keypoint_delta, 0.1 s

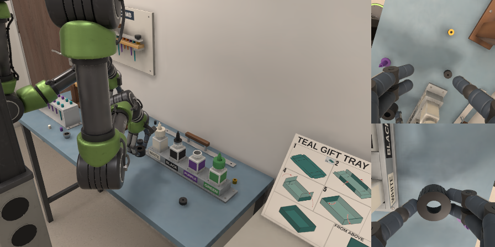R -156 696 992, 0 100 0, -54 0 -84, 36, tips 0 -27 145, 12 26 146, -12 26 147. L -278 602 1158, 0 100 -1, 35 1 94, 52, tips 0 35 145, 12 -34 147, -12 -34 146. Base. Camera 804, 1 50 86, 100 -3 0

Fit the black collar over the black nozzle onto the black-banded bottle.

R542441511492500488508500513t500506499i500495499m500495499 L500500500499500496502500505t500500500i500499500m500500500 B500500500
